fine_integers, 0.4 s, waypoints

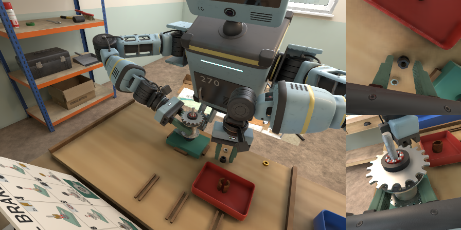R 413 16 94, -3 94 -34, 100 3 0, 40. L 419 148 38, -1 0 -100, 30 -96 0, 36. Base. Camera 874 200 495, -70 -40 -59, -53 84 6
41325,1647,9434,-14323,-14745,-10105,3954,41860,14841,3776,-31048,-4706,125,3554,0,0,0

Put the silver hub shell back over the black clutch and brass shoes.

41241,1535,8851,-14306,-14743,-10128,0,41847,14827,3779,-31049,-4704,122,3554,1,8,0
